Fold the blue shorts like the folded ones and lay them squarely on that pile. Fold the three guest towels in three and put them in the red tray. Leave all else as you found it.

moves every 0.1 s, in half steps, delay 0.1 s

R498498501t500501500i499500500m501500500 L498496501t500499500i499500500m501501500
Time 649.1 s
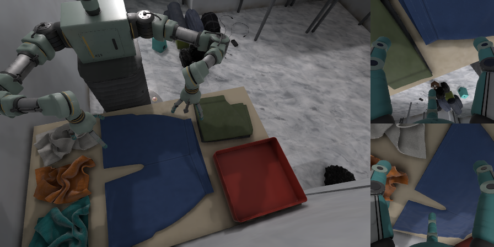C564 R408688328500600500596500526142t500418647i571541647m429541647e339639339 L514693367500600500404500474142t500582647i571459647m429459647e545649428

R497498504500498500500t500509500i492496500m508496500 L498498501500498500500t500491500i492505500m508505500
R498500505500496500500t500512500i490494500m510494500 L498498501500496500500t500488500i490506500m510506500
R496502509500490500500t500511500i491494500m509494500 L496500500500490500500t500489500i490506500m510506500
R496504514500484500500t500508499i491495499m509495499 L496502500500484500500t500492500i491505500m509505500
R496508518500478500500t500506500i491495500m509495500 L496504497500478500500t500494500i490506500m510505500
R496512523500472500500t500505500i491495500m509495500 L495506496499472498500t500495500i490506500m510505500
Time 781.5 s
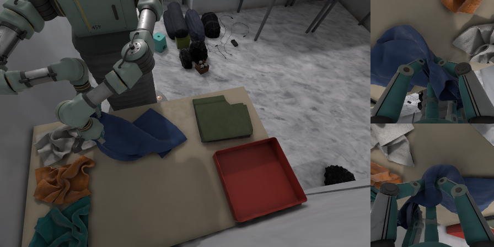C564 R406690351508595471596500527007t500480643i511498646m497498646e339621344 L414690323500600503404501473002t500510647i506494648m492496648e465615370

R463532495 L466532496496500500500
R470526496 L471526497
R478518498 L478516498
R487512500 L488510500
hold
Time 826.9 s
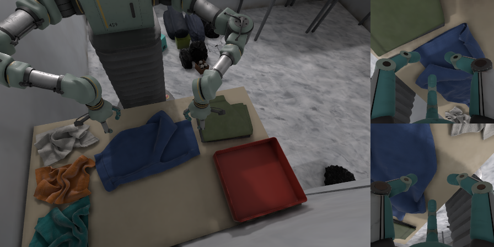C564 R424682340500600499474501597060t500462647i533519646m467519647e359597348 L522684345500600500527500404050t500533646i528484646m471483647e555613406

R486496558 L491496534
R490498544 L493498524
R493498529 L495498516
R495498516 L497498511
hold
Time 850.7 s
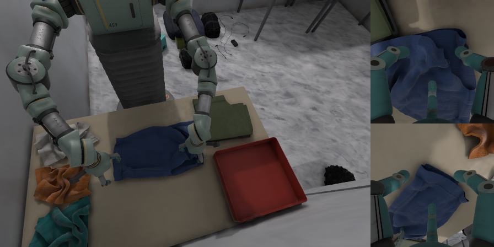C564 R428695291500600500473500596087t500448647i544525647m456525647e385614344 L520712317500600500542500409088t500552647i545474646m455474647e525633386

R522516549 L491450525
R523516551 L488460529500504500500
R527514554 L484474534500504500500
R528514555 L481486536500506500500
R527512558 L475494546500508500500
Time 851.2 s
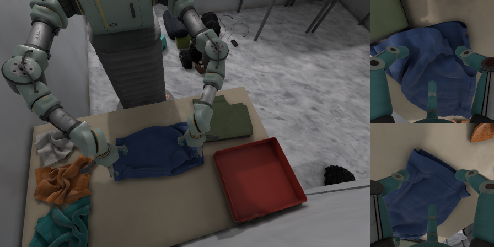C564 R433698301500600500473500596089t500447647i546526646m455526647e382614344 L518703322500600500540499408089t500553647i546474646m455474647e535627390

R527510558 L471498552500510500500
R525510559 L467498557500510500500
R525510555 L467498557500510500500
R522514549 L468498549501508502500
R518516541 L471500543501508502500
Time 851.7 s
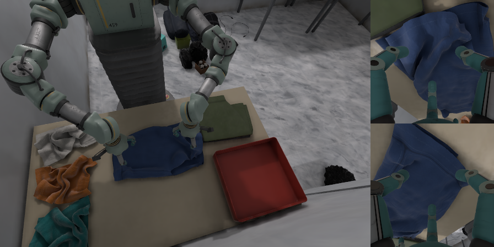C564 R439701313500600500473500596089t500447647i546526646m455526647e382614344 L512702333501600499533499406090t500553647i546474646m455474647e542626395

R512524534 L475508534
R508530527 L479520528502506499500
R506538524 L480536522
R504542520 L483548519500504500500
R501542515 L487550514500504500500
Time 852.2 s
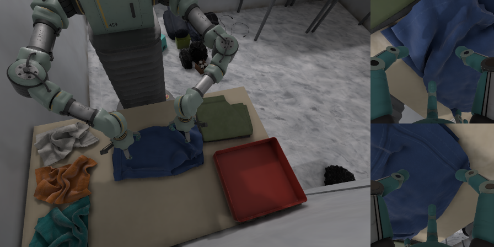C564 R442708320500600500473500596089t500447647i546526646m455526647e383618345 L507706340500600500529500404090t500553647i546474646m455474647e544629397

R501536511 L491546509
R499526507 L494534506500502500500
R498516505 L496522505
R497508504
L499502503
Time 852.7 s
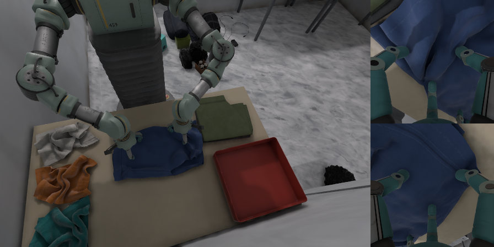C564 R443716322500600500473500596089t500447647i546526646m455526647e385623345 L505716342500600500527500404089t500553647i546474646m455474647e543635398

hold
L499498503
hold
Lm499499500
hold
L500498500
R500498500 L499498498
L499498498
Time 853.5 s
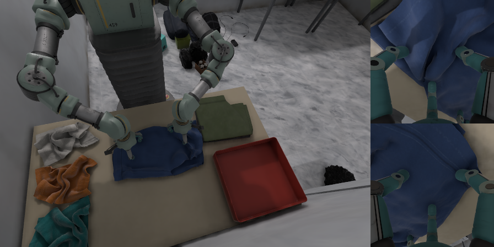C564 R443716322500600500473500596089t500447647i546526646m455526647e385623345 L505716342500600500527500404090t500553647i546474646m454473647e543635398

hold
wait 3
R499500503 L499500503
R499502503 L499504503m500501500
R499504503 L499506503
R498504501 L498504501
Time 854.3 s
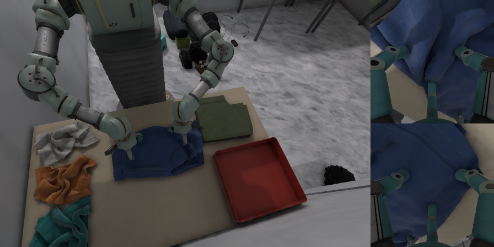C564 R443717322500600500473500596089t500447647i546526646m455526647e385624345 L505717341500600500527500404090t500553647i546474646m454473647e542635397

R496504502 L498504501
R497504504
R497504504
R499504503
R499504503 L499500503
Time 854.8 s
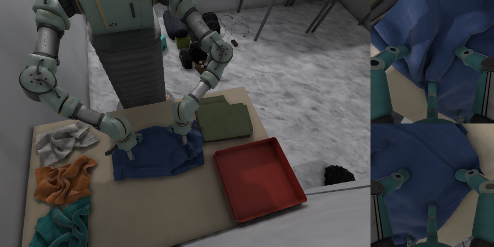C564 R443718322500600500473500596089t500447647i546526646m455526647e385625346 L505718341500600500527500404090t500553647i546474646m454474646e542636397

R499504503
R499504503 L499502503t500501500
R498504501
Rm499501500 Lm500500501
R498502501500500500500
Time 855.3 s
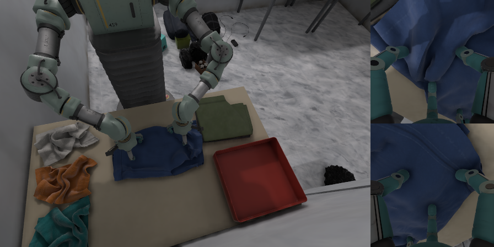C564 R443719322500600500473500596089t500447647i546526646m455526647e386626346 L505718341500600500527500404090t500553647i546474646m454474646e542636397

hold
Rt500499500
Ri500501500
R497502504
Rm498501500 L498500505m499500500
R495502507 L496502509
R491502509500498500500t500499500 L492502514499498498500
R489502513 L488502520
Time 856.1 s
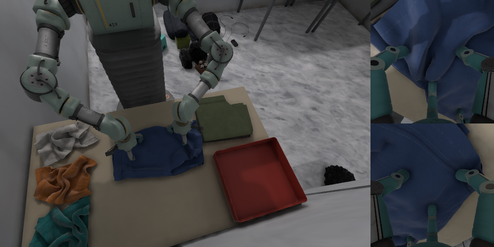C564 R443719322501600500473500596090t500447647i546526646m454526646e385626346 L504718342500600500527500404090t500553647i546474646m454475647e542636398

R485502518500496500500 L483502527500496500500
R482502521499496503500 L481502533502496499500m499498500
R480502522501496502500i500501501 L481502536502496499500m499497500
R480502522501496502500 L481502536502496499500
R481504519500494500500m500502501 L481502536500496500500t500499500
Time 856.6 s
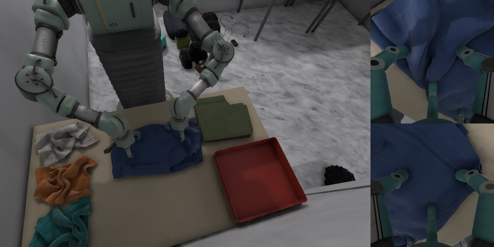C564 R440719325500600500471500596091t500446647i546526646m453526646e382625346 L502718347500600500529500404090t500554647i546474646m454475647e544637399

R482504521m501503501 L478502535500496500500m499497500
R480504522500496500500 L478502535499496498500m499496500
R478504523501496502500t500501500i501501500 L478502535501494497500
R478504523501494502500m501503500 L481502536
R479504520 L481504536502496499500
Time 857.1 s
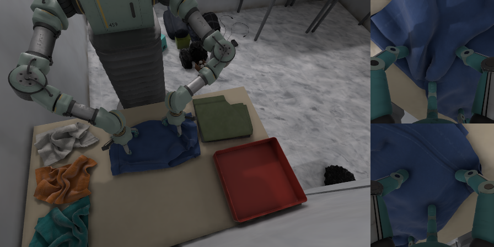C564 R437719329501600500467500594090t500447647i545526647m453526647e378624345 L497719354500600499533499406090t500553647i546474646m454474646e545638401

R480504522498496501500i502501500 L481504536502496499500
R480504522498496501500m502502500 L479502537502494499500
R480504522501494502500 L479502537
R481504519501496502500 L480504534502496499500
R482502517501496502500 L483504527
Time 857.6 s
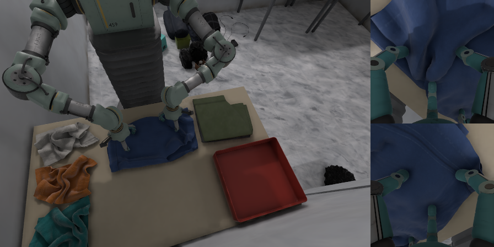C564 R433719333500600500464500593090t500447647i546526647m454527646e374624346 L493719361500600500536500407090t500553647i546474646m454474646e546639403

R485502515 L487502523
R488504511 L492502518499498498500
hold
Rm502502501 L496502509m499497501
L497502506502500499500
